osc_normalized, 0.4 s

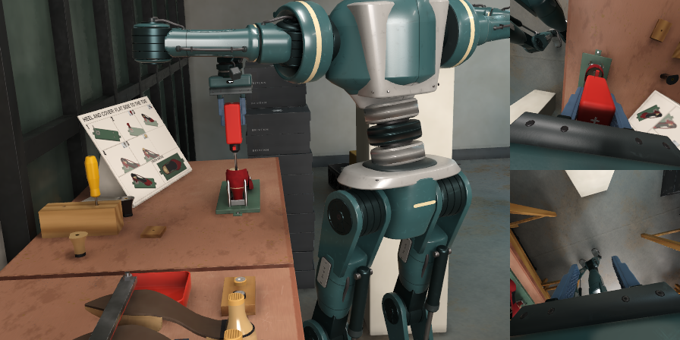R 327 -365 296, 1 0 -100, -44 -90 0, 60. L 307 278 244, 0 0 -100, 46 89 0, 42. Base. Camera -1145 884 503, 88 -40 -25, -43 -90 -5

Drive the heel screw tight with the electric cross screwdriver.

[0.000, 0.000, 0.000, 0.000, 0.000, 0.000, -0.09, 0.003, -0.001, -0.003, 0.000, -0.003, -0.015, 0.42, 0.000, 0.000, 0.000]
